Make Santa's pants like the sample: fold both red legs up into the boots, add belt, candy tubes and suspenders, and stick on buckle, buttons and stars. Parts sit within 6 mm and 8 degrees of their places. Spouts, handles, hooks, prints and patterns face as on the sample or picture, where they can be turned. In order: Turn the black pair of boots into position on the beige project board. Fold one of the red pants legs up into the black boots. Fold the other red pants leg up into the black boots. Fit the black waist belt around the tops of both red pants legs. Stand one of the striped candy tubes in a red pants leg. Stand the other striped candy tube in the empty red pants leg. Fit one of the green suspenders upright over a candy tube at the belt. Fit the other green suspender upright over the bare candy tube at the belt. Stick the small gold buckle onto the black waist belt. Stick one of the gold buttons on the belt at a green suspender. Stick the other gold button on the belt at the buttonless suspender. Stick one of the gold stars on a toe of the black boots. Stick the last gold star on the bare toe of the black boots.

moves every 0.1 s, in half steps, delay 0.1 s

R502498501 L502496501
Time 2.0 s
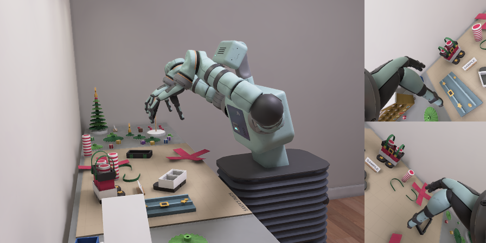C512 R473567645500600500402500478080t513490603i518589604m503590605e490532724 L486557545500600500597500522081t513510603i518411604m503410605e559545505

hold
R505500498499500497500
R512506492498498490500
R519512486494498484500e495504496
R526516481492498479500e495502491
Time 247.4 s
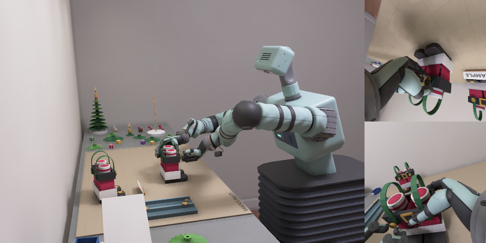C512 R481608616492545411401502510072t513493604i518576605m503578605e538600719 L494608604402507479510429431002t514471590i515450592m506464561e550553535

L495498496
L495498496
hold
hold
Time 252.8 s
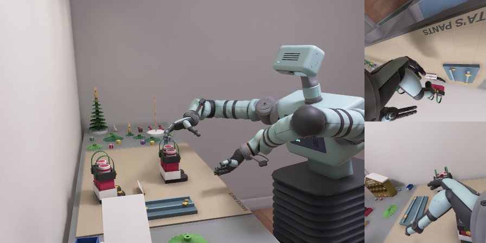C512 R498581580515545412401502485080t513480598i518599599m503599599e531575694 L526608561411507455527429435011t514477590i514444592m506464562e588554505

hold
hold
Ri499499500
Rt500501501i498498501m500490502
Rt501504503i497495503m500467499
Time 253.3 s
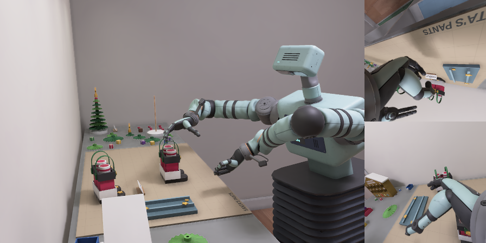C512 R498582581515545412401502485080t512480598i517598599m503594600e531575694 L526608561411507455527429435011t514477590i514444592m506464562e588554505

Rt502507504i496492504m501446482
Rt501508504i496492504m502449465
Rt500507503m502470469
Rt499504502m501489479
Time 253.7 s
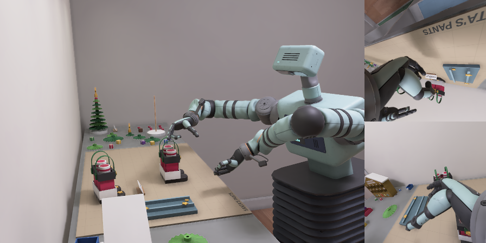C512 R498582581515545412401502485063t513488603i513590603m505538569e531575694 L525608561411507455527429435011t514477590i514444592m506464562e588554505

hold
Rm500499495
hold
Li500499500
Lt500507506i499490504m499498506
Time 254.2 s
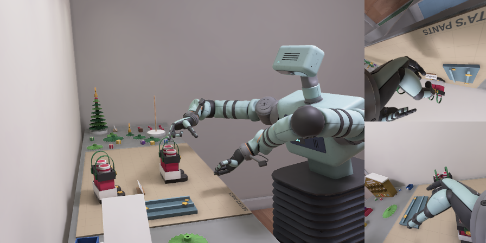C512 R498582581515545412401502485061t513489603i513589604m505537563e531575694 L525608561411507455527429435011t514477590i514444592m506464562e588554505

Lt500523512i499471506m498485524
Lt500541507i502457501m498454534
Lt499544497i504459495m499435524
Lt498534488i505474492m500439505
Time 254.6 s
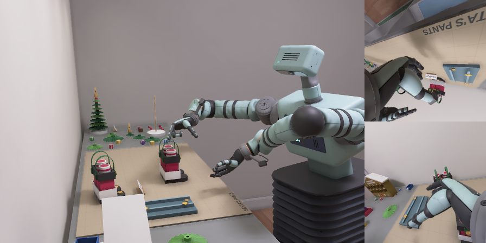C512 R498582581515545412401502485061t513489603i513589604m505537563e531575694 L525608561411507455527429435081t514519599i516399594m503414598e588554505

Lt499518489i503486494m500463493
hold
Lt500502497
R503500497504500502500t500504501i500491501 L507484499503498499500t500496503i500505504m500503504
